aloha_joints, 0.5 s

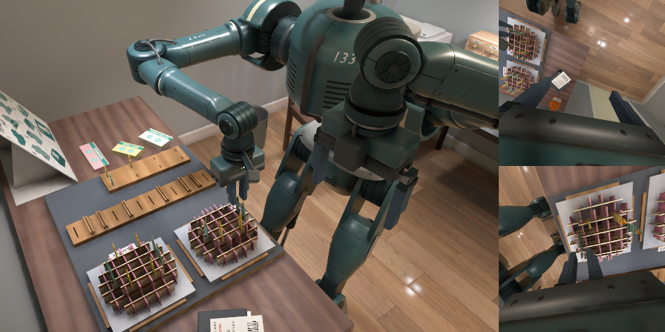R joints 87 20 -94 115 -95 88 14, 341 -21 130, 0 -2 -100, 99 -16 0, 19. L joints 132 58 -103 103 -63 107 -133, 395 284 383, 0 0 -100, 0 100 0, 110. Torso joints 393. Base. Camera 778 477 771, -53 -56 -64, -73 69 0
[2.308, 1.007, -1.806, 1.806, -1.096, 1.859, -2.317, 1.00, 1.514, 0.349, -1.646, 2.005, -1.658, 1.530, 0.249, 0.17, 0.393, 0.000, 0.000, 0.000]

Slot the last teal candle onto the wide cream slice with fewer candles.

[2.312, 1.002, -1.804, 1.798, -1.092, 1.865, -2.319, 1.00, 1.618, 0.373, -1.573, 2.020, -1.524, 1.588, 0.235, 0.17, 0.390, 0.000, 0.000, 0.000]
